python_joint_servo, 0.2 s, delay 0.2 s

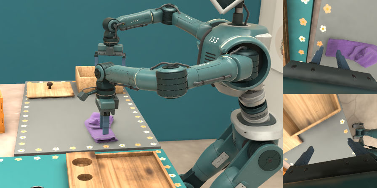R joints 113 51 -119 86 -75 81 -58, 513 -323 934, 0 1 -100, -100 4 0, 110. L joints 87 40 -95 92 -91 79 -113, 502 177 851, 2 -7 -100, 26 -96 7, 41. Torso joints 336. Base. Camera 411 1560 1412, -2 -95 -30, -100 1 4
right.servo_j([1.973, 0.885, -2.072, 1.500, -1.301, 1.407, -1.006])
right.gripper.move(0.110)
left.servo_j([1.512, 0.702, -1.653, 1.603, -1.589, 1.386, -1.975])
left.gripper.move(0.041)
torso.move(0.336)
base.move(0.000, 0.000, 0.000)

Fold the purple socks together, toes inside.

left.servo_j([1.442, 0.702, -1.681, 1.611, -1.654, 1.309, -1.926])
